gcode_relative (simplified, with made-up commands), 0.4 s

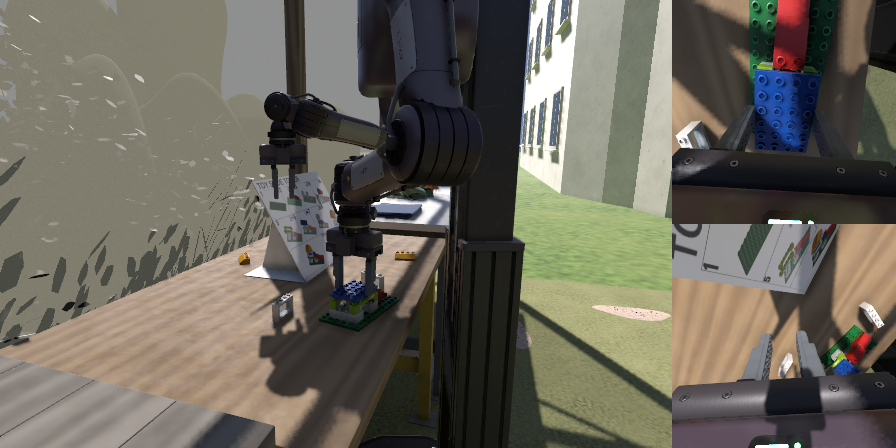R 321 -189 980, 0 0 -100, -98 -19 0, 26. L 146 1 807, 0 -1 -100, -86 51 0, 63. Base. Camera 147 837 1106, 4 -98 -19, -100 -4 -1

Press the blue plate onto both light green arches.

T2 G91 G1 X-0.2 Y-0.4 Z-2.2 A0.0 B0.0 C0.0 S52.7
